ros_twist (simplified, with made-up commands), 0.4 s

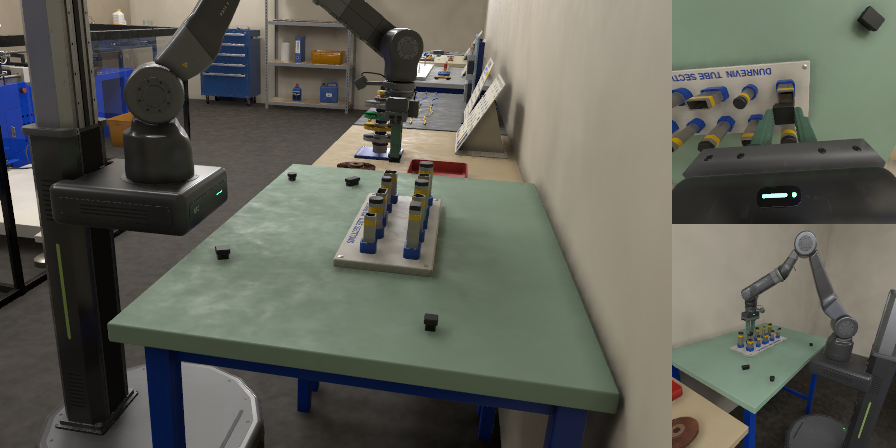R 558 152 138, 0 0 -100, 0 100 0, 29. Base. Camera 664 -1194 431, -16 93 -33, 98 18 3

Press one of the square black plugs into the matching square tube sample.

twist: {linear: {x: -0.016, y: 0.009, z: -0.031}, angular: {x: 0.01, y: 0.01, z: -0.04}}
gripper: {position: 0.000}
cmd_vel: {linear: {x: 0.000, y: 0.000}, angular: {z: 0.000}}
